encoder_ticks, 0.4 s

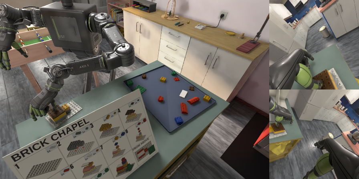R joints 109 47 -87 137 -106 92 -91, 377 -131 227, 0 0 -100, 100 0 0, 96, tips 15 -12 123, 21 106 124, 4 106 125, -13 107 122, -28 104 102. L joints 81 42 -93 105 45 -49 53, 546 88 75, 15 -8 -99, -88 44 -17, 48, tips 13 -4 124, 15 -91 125, 7 -43 74, -10 -40 66, -21 -39 60. Torso joints 421. Base. Camera 859 588 626, -71 -16 -69, -22 98 1
3284,2585,1061,3605,844,3095,1013,96,15,-12,123,21,106,124,4,106,125,-13,107,122,-28,104,102,2965,2521,994,3240,2562,1492,2652,48,13,-4,124,15,-91,125,7,-43,74,-10,-40,66,-21,-39,60,421,0,0,2048

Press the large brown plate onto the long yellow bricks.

3286,2585,1063,3608,846,3097,1015,96,15,-12,123,21,106,124,4,106,125,-13,107,122,-28,104,102,2966,2521,1007,3241,2552,1491,2655,47,18,-4,125,15,-91,126,7,-43,74,-10,-40,65,-21,-39,59,420,0,0,2048
